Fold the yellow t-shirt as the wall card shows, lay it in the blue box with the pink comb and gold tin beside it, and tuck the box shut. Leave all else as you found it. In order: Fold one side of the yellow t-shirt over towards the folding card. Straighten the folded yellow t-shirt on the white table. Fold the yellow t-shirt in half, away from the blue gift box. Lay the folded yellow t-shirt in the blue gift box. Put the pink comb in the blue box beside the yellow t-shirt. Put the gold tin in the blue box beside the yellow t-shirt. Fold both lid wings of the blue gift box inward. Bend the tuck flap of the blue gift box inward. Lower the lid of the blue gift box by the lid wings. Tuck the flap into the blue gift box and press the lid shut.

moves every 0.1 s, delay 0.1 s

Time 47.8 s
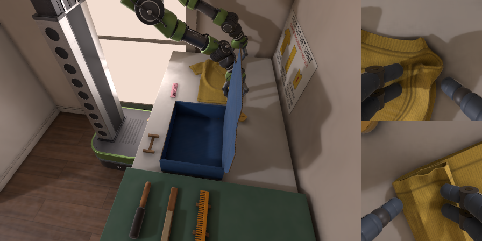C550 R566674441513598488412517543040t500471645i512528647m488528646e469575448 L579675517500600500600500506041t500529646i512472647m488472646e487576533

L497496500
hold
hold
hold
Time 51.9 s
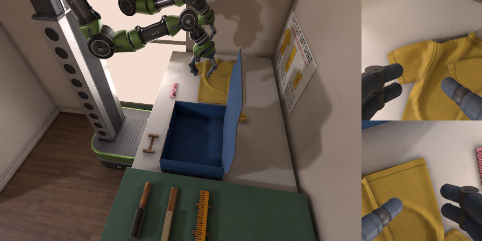C550 R524642444499600500405500532040t500471645i512528647m488528646e423603442 L530642517500600500600500506041t500530646i512472647m488472646e433605544

hold
R500507499t500502500i500498500m500499500 L493507497
R502516499500499499500t500505499i500496499m500496499 L488515495500501500500
R503525498t500502500i500498500m500498500 L483523492
R504530498500498500500t500507498i500494499m500494499 L481528491500502500500
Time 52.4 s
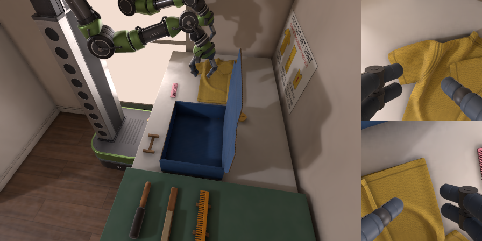C550 R524644444500600500405500532037t500473645i512527646m488527646e423603442 L529643516500600500600500506041t500530646i512472647m488472646e432605544

R503534498t500501500i500499500m500499500 L481532491500502500500
R503537498500498500500t500505499i500496499m500496499 L482536492500502500500
R502539499t500498502i500501501m500501501 L486538494
R501539499t500497501 L489539495
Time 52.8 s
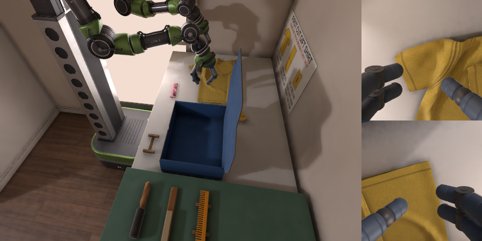C550 R525655443499600500405499530029t500477644i512523646m488524646e423603442 L523654513500600500600500503041t500530646i512472647m488472646e426605546

R501537500500499499500t500498501i500501501m500501501 L492538497500501500500
R500535500 L495537497
R500531500t500504499i500497499m500497499 L496534498
R499527500t500500501i500499500m500499500 L498529499
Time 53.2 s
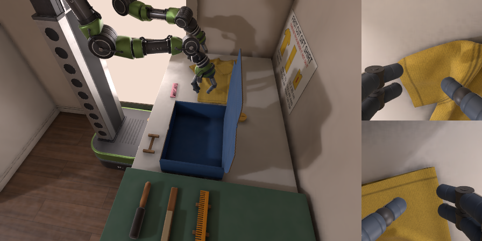C550 R526669443500600500404500529032t500475645i512524647m488524647e424602442 L520669511499600500600501502041t500530646i512472647m488472646e424606547

R499520500t500500501m500499500 L498522500
R499514500t500499500 L499515500
R499509500 L499510500
R499506500 L499506500
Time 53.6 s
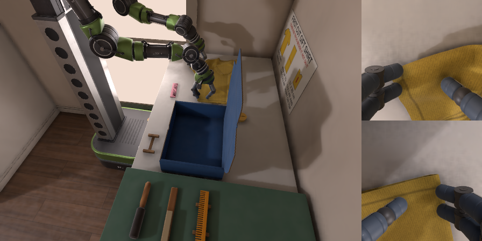C550 R526676443500600500404500529030t500476646i512523647m488523646e425602442 L520676511499600500600501502041t500530646i512472647m488472646e425605546

R499503500 L499503500
Lt500500499
R499501500
Rt500500501
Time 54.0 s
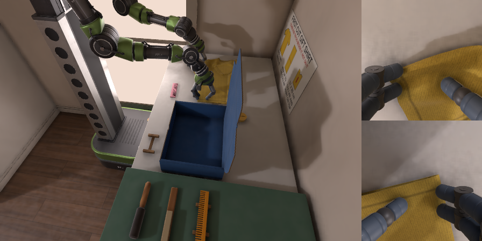C550 R526677443500600500404500529029t500476645i512523647m488523646e425602442 L520677511500600500600500502041t500529645i512472647m488472646e425605546

hold
Lt500499500
Rt500503499i500497499m500497499 Lt500497500i500503500m500503500
Rt500511497i500491498m500492498 Lt500486496i500511497m500511497
Rt500517494i500486496m500487496 Lt500477492i500519494m500519495
Lt500477491i500519494m500519494
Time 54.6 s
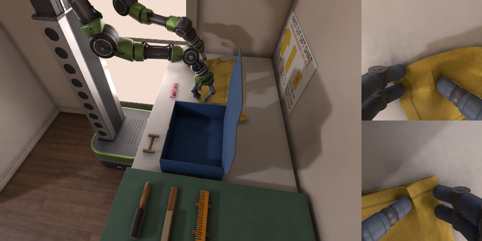C550 R526678443500600500404500529018t500483644i512518645m488518645e425602442 L520677511500600500600500502026t500521643i512478645m488478645e425605546

Rt500511496i500490497m500490498 Lt500484494i500514496m500514496
Rt500503500i500496500m500496500 Lt500495500i500506500m500506500
Rt500500501 L499500500t500502504i500501502m500500502
Rt500498502i500500501m500501501 Lt500505504i500499502m500499502
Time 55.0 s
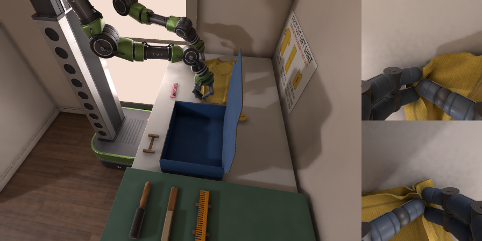C550 R526678443500600500404500529000t500494640i512509643m488509643e425602442 L520678511500600500600500502000t500505638i512492642m488492642e425606546

R499500500t500500501i500499500m500499501 Lt500503503i500500501
Rt500500501i500499500 Lt500504503i500499502m500499502
Rt500506498i500495499m500495499 Lt500498500i500503500m500502500
Rt500509496i500492497m500492497 Lt500493497i500507498m500506498
Rt500515493i500487495m500488495 Lt500485493i500512495m500512495
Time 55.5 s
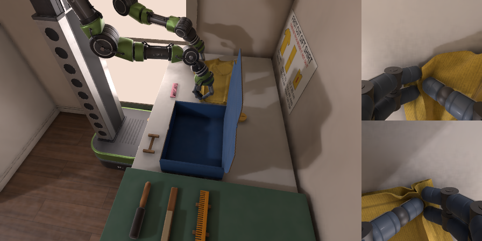C550 R526678443500600500404500529000t500494642i512508644m488508644e425602442 L520678511500600500600500502001t500509642i512491644m488491644e425605546

Rt500515492i500487494m500488494 Lt500485492i500513494m500513495
Rt500515491i500486493m500487494 Lt500485492i500513494m500512495
R499500500t500515491i500485493 Lt500485492i500514494m500512495
hold
hold
Lm500512494
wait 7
L500500500
hold
hold
hold
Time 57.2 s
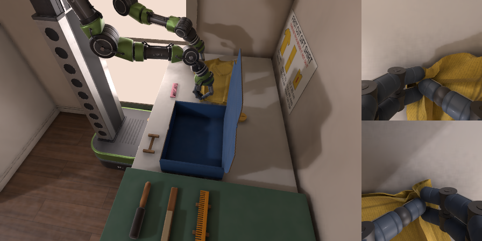C550 R526678443500600500404500529000t500496641i512507644m488505644e425602442 L520678511500600500600500502000t500505641i512494644m488495643e425605546

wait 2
R497496501 L496496501
R494493501 L493492502
R490493502 L488491502
R488494502 L485492503i500514493
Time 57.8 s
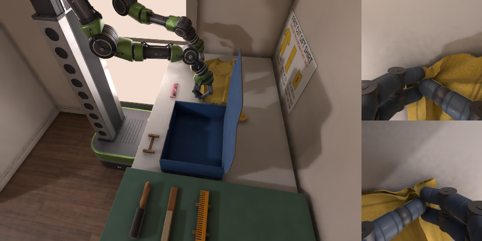C550 R525676443500600500404500529000t500496641i512507644m488505644e423603442 L518676511500600500600500502000t500505641i512494644m488495643e423606547

R484497503 L482495503
R483498503 L480497504
R481499503 L478498504
R481499503 L476499505
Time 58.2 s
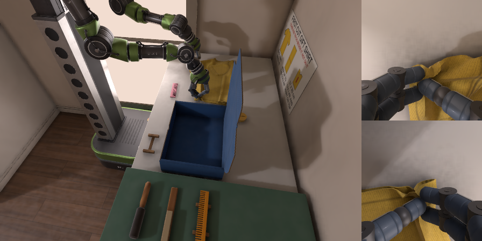C550 R520676444500600500404500529000t500496641i512507644m488505644e418604442 L512675512500600500600500502000t500505641i512494644m488495643e418606550

R480499503 L475498505
R480499504 L476499505
R480499504 L477499505
R482499503 L480499504
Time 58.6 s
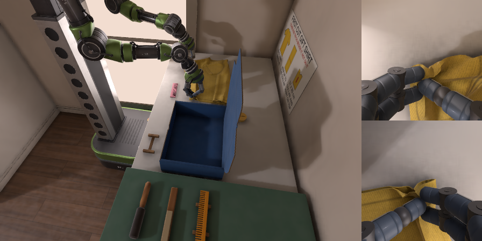C550 R514676445500600500404500529000t500496641i512507644m488505644e413605442 L505675514500600500600500502000t500505641i512494644m488495643e413605553

L486499502
R494500501 L492500501
hold
R499500500
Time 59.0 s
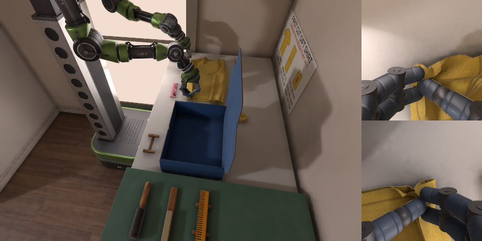C550 R510676446500600500404500529000t500496641i512507644m488505644e409605441 L501675514500600500600500502000t500505641i512494644m488495643e409605555

hold
hold
hold
R500494500 L501493500
R501490500 L504487500
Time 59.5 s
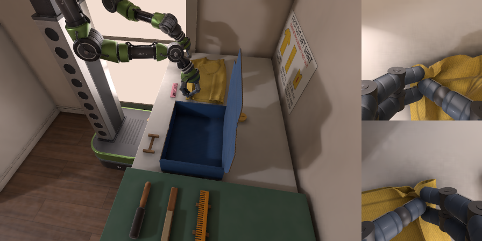C550 R510675446500600500404500529000t500496641i512507644m488505644e409605441 L501674514500600500600500502000t500505641i512494644m488495643e408605555

R502487500500500501500 L508481499
R502488499 L509480499
R503490499501500503500 L511479499
R504493499501500505500 L513479499
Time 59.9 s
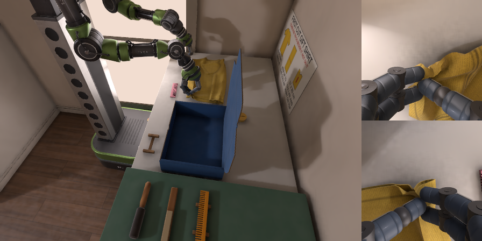C550 R511672445499600500404499529000t500496641i512507644m488505644e410605441 L504668514500600500600500502000t500505641i512494644m488495643e410605554

R504495500501500506500 L515481498
R504495500501500507500 L517482498500500502500
R504496500501500508500 L521483497500500503500
R505496500502500508500 L524484497501500505500
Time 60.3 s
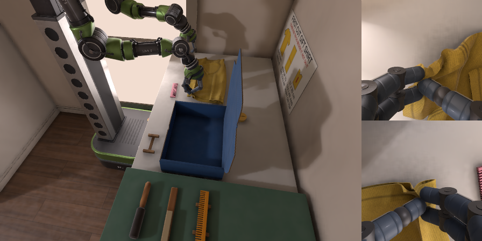C550 R513670445491600501405491529000t500496641i512507644m488505643e415604442 L510662514498600500600502502000t500505641i512494644m488495643e415606551

R504497499502500508500 L528485496501500506500
R505497499502500508500 L530486496501500507500
R504498499501500508500 L531489496501500508500
R505498499501500509500 L531493496501500508500
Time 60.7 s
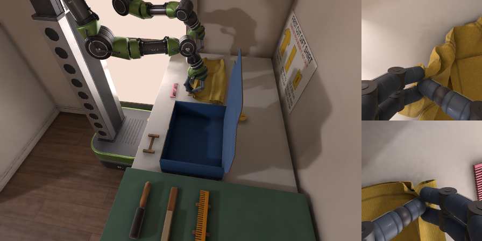C550 R514669445483598503406482529000t500496641i512507644m488505643e420603442 L518658513491600501600509502000t500505641i512494644m488495643e424606547

R504499500501500509500 L531498496502500507500
R505500499501500509500 L530503495502500507500
R505501499501500508500 L529509495502500508500
R504501499502500508500 L528513495501500508500
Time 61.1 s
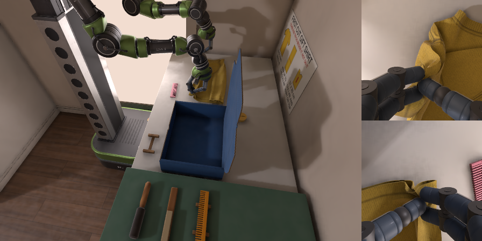C550 R516669445472596504408472528000t500496641i512507644m488505643e428601442 L528658511482598503598518502000t500505641i512494644m488495643e439603541

R504502500502500508500 L526515496501500507500
R504502499502500507500 L523516497501500506500
R504503499501500507500m500488494 L519516498501500506500
R503503499501500506500 L517517498501500505500
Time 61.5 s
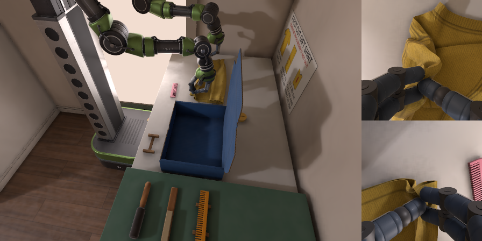C550 R517670445464593506411463528000t500496641i512507644m488505643e435599442 L537663510473596504596527503000t500505641i512494644m488495643e452599537

R503504500501500506500 L514517498501500504500
R502506500501500506500 L512518498500500503500
R502507500501500506500 L510517498500500503500
R502506500501500505500 L508516499
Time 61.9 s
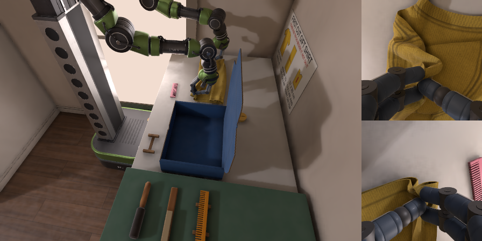C550 R519673445456589507415456527000t500496641i512507644m488505643e443595442 L543670509467594505595532503000t500505641i512494644m488495643e464593534

R501504500 L505510499500500502500
L502505500
L500501500500500500500
hold
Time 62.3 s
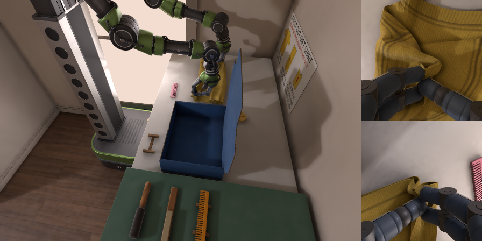C550 R519674445453588507416453527000t500496641i512507644m488505643e446593442 L544673509466594505594534503000t500505641i512494644m488495643e468591533

hold
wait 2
L498499500
Rt500510495i500490496m500492497 L497499501
R499498500t500499501i500499500m500502501
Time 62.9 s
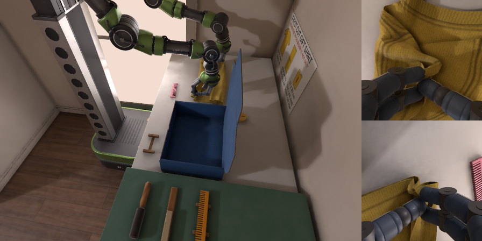C550 R519674445454588508416453527000t500496641i512507644m488505643e446593442 L544673509466594505594534503000t500505641i512494644m488495643e468591533

R500497500t500489504i500508502m500510503 L496499501
Rt500484504i500513502m500514503
Rt500488503i500509502m500510502 L496500500
R499498500t500489501i500510501m500510501
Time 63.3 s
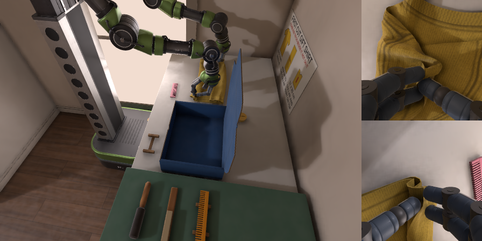C550 R519673445454588507416453527008t500487644i512513646m488512646e446593442 L543673509466594505594534503000t500505641i512494644m488495643e466592533

R499497500t500496500i500504500m500505500 L496500500
Rt500492500i500508500m500508500 L496500501
R500497500 L496500501
Rt500496500 L496500501
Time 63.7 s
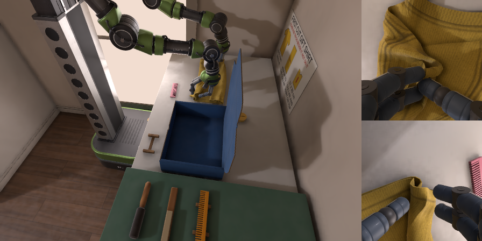C550 R519673445454588507416453527030t500476645i512523646m488523647e446593442 L543674509466594505594534503000t500505641i512494644m488495643e465592533

hold
hold
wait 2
R499497500
R499492500499500497500
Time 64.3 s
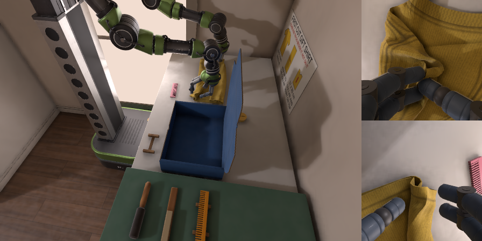C550 R520672445454588507416453527035t500473645i512526647m488526647e446593442 L542674510466594505594534503000t500505641i512494644m488495643e465593533

R499486500499500494500
R498481501498500491500
R499479500498500491500
R499479500498500491500
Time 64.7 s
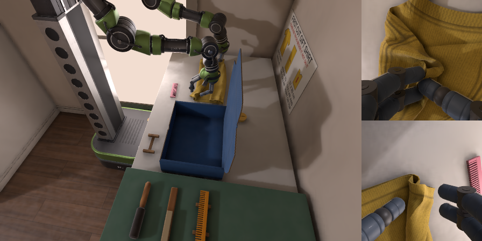C550 R520668445460591506413460528035t500473645i512526647m488526647e440597442 L542674510466594505594534503000t500505641i512494644m488495643e465593533

R499479500499500491500
R500479500499500490500
R499481500498500491500
R499486500
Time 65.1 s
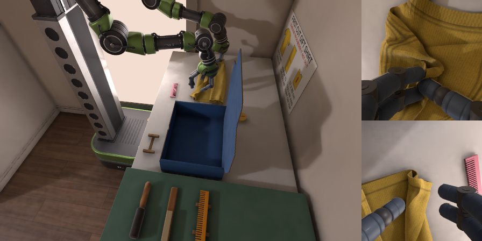C550 R520662445469595505409469528035t500473645i512526647m488526647e435599442 L542674510466594505594534503000t500505641i512494644m488495643e465593533

R499492500499500497500
hold
hold
hold
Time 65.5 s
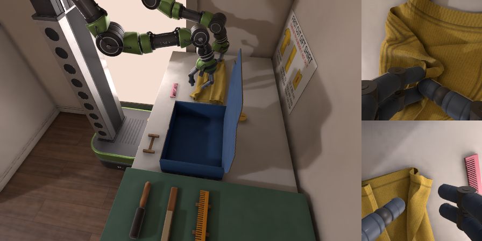C550 R520659444474597504408474529035t500473645i512526647m488526647e432600442 L542674510466594505594534503000t500505641i512494644m488495643e465593533

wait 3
R501500506500500497500t500497500i500503500m500503500
R504500511499499495500t500496500i500504500m500504500
R507500517499499492500t500495500i500505500m500505500
R509499519499499491500
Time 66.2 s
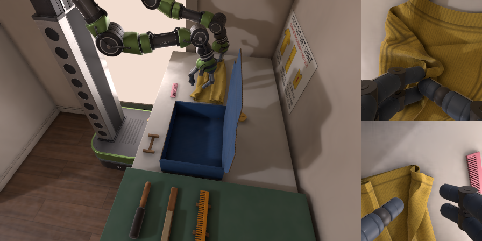C550 R521659447477597503407477528041t500470645i512529647m488529647e431600443 L542674509466594505594534503000t500505641i512494644m488495643e465593533

R509500520498499490500t500494500i500506500m500506500
R509501521498499489500t500496500i500504500m500504500
R509503521498499488500t500492500i500508500m500508500
R509504520498499488500t500496500i500504500m500504500
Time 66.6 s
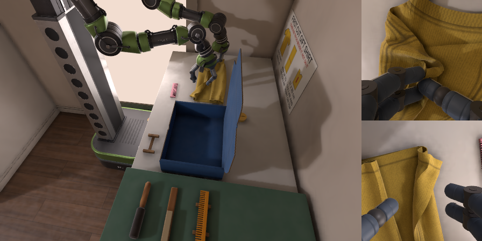C550 R525659453489599501404489527052t500465645i512534647m488534647e428601445 L542674510466594505594534503000t500505641i512494644m488495643e465593533

R509504519498499487500t500492500i500509500m500509500
R509505517498499487500t500497500i500504500m500504500
R508506515499499489500t500491500i500509500m500509500
R507508513499499491500t500496500i500504500m500503500
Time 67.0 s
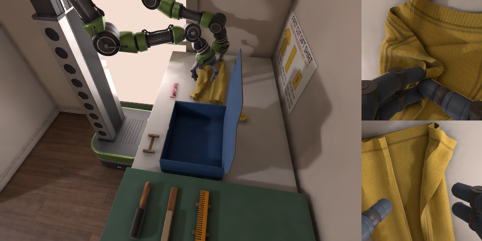C550 R528661459502600499404502527065t500458645i512541647m488541647e425602446 L542674510466594505594534503000t500505641i512494644m488495643e465593533

R506513511499499494500t500491500i500508500m500508500
R506518509t500496500i500504500m500504500
R505521508t500493500i500507500m500508500
R505520505i500505500
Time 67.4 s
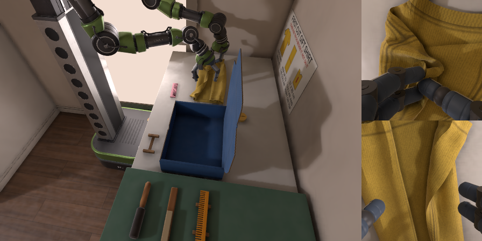C550 R531666463510600498404510525081t500450645i512548647m488548647e426602447 L542674510466594505594534503000t500505641i512494644m488495643e465593533

R505515501
R506508496 L498499500
R507503492
R507502491
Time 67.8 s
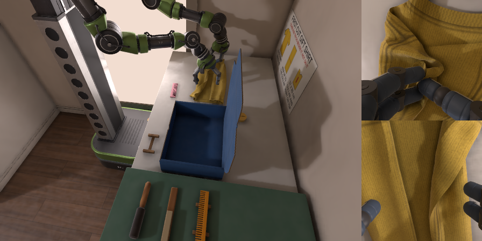C550 R533671464510599498404510525089t500446645i512552647m488553647e428601448 L542674510466594505594534503000t500505641i512494644m488495643e465593533

R506502489
R506501488
R505500487
R504500487
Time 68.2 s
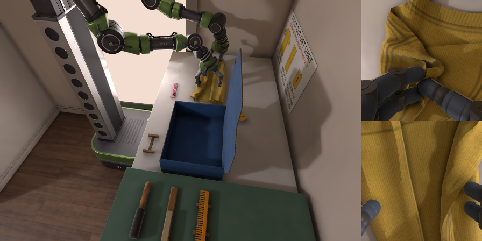C550 R536671460510599498404510525089t500446645i512552647m488553647e430600447 L542674510466594505594534503000t500505641i512494644m488495643e465593533

R502499485
R501499483
R499499482
R499499482
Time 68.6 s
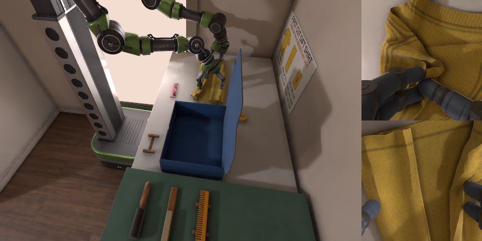C550 R537672456510599498404510525089t500446645i512552647m488553647e431600446 L542674510466594505594534503000t500505641i512494644m488495643e465593533

R499499481
R499499481
R499499481
R498499481
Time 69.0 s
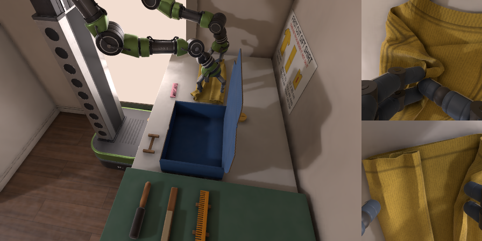C550 R537672449510599498404510525089t500446645i512552647m488553647e430601444 L542674510466594505594534503000t500505641i512494644m488495643e465593533

R499499482
R499500483
R501500485
R503500487
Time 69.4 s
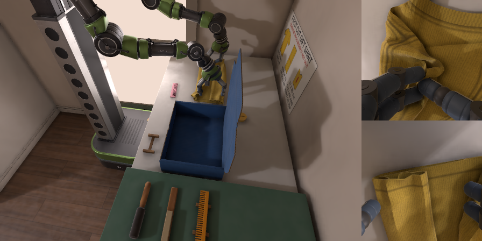C550 R537672442510599498404510525089t500446645i512552647m488553647e430601442 L542674509466594505594534503000t500505641i512494644m488495643e465593533

R505499489
R507499491
R508499492
R508500494
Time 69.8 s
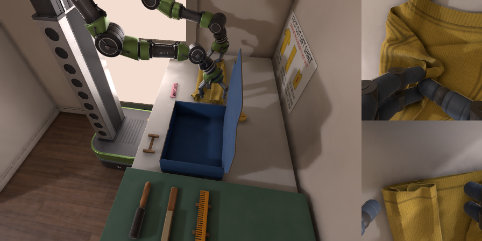C550 R539672439510599498404510525089t500446645i512552647m488553647e431600441 L542674509466594505594534503000t500505641i512494644m488495643e465593533

R505500496
hold
hold
hold
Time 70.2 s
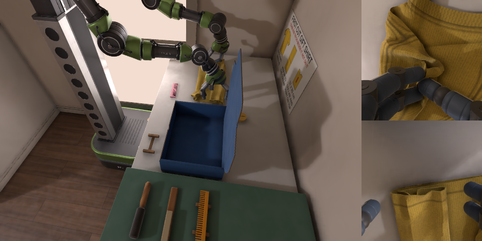C550 R541672437510599498404510525089t500446645i512552647m488553647e434599441 L542674509466594505594534503000t500505641i512494644m488495643e465593533

hold
hold
R500499500
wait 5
R496492502t500501500i500499500m500499500
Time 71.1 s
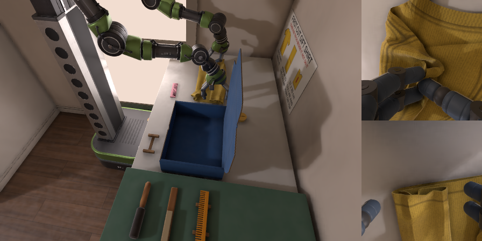C550 R541672437510599498404510525089t500446645i512552647m488553647e434599441 L542674509466594505594534503000t500505641i512494644m488495643e465593533

R493484503t500504500i500497500m500498500
R490478505t500513500i500490500m500491500
R486477506t500505500i500496500m500496500
R482480507500500499500i500498500m500497500
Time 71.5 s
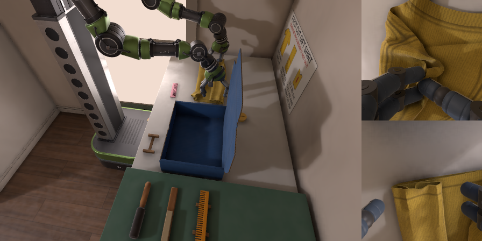C550 R539666439510599498404510525075t500455646i512546647m488547647e430601441 L542674509466594505594534503000t500505641i512494644m488495643e465593533

R477484508500500498500t500504500i500496500m500497500
R471488507500500497500t500501500i500498500m500498500
R467490507500500497500t500505500i500496500m500497500
R464491506499500497500t500514498i500490499m500490499
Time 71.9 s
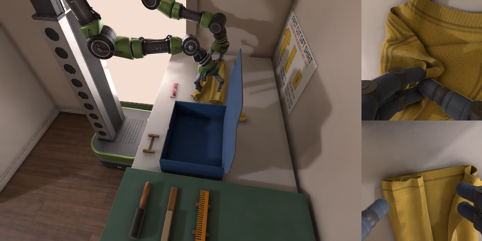C550 R530661441513599498404513525071t500456646i512544647m488545647e419604441 L542674509466594505594534503000t500505641i512494644m488495643e465593533

R463493505499500497500t500503500i500495500m500496500
R465496505499500497500t500501500i500498500m500499500
R469500504i500500501m500498500
R473503504i500499500
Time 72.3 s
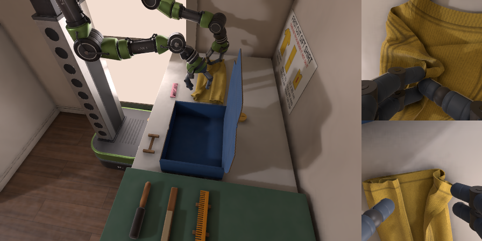C550 R520660442516599497405516525061t500461645i512539647m488541647e409605441 L542674509466594505594534503000t500505641i512494644m488495643e465593533

R478506504i500499500
R485505503
hold
hold
